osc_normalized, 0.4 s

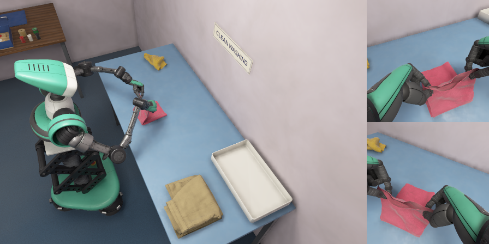R 551 -58 934, -16 39 -91, 99 9 -14, 0, tips 15 42 123, 17 53 125, 6 45 63, -10 43 56, -22 41 51. L 542 66 935, -8 -42 -90, -99 -9 13, 0, tips 16 -43 123, 16 -54 125, 6 -45 62, -10 -43 56, -22 -42 51. Base. Camera 214 -1276 2320, 28 57 -77, 91 -42 2

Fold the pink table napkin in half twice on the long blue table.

[-0.158, -0.004, 0.002, 0.000, 0.000, 0.000, 1.00, 0.000, 0.000, 0.000, 0.000, 0.000, 0.000, 0.000, 0.000, 0.000, 0.000, 0.000, 0.000, 0.000, 0.000, 0.000, -0.158, -0.001, -0.004, 0.000, 0.000, 0.000, 1.00, 0.000, 0.000, 0.000, 0.000, 0.000, 0.000, 0.000, 0.000, 0.000, 0.000, 0.000, 0.000, 0.000, 0.000, 0.000, 0.162, 0.002, -0.002]
